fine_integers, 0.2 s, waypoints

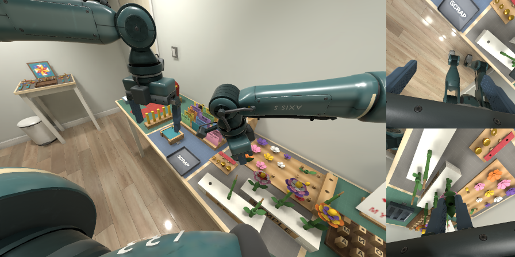R 405 -24 230, 15 -36 -92, 93 38 0, 16. L 353 222 340, 0 0 -100, 0 -100 0, 110. Base. Camera 111 29 550, 74 27 -62, 34 -94 0
40529,-2425,23003,15608,23184,-3146,1565,35309,22204,34041,-31415,-30,-6,11000,0,0,0

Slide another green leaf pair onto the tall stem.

36249,-2085,21943,15669,23184,-3128,1385,35293,22208,34033,-31417,-30,-12,11000,-15,7,-8
